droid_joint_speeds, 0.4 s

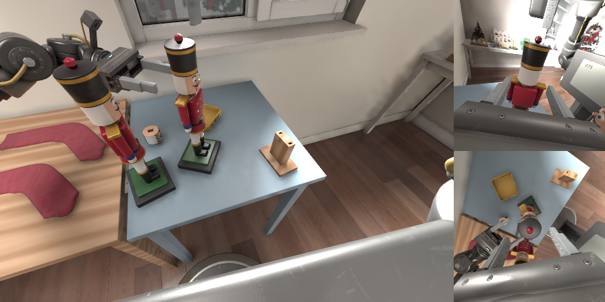R joints 156 -16 -143 64 -48 86 35, 496 -1 394, 0 0 -100, -68 -73 0, 80. L joints 85 35 -68 88 -39 59 -110, 519 56 273, -40 -91 -10, -92 40 0, 72. Torso joints 525. Base. Camera 124 -15 475, 61 -13 -78, -20 -98 0

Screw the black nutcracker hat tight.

[0.08, 0.02, -0.13, -0.05, 0.58, 0.15, 0.46, 0.27, 0.07, 0.05, -0.07, -0.11, -0.04, 0.16, -0.08, 0.35, 0.000, 0.000, 0.000, 0.000]
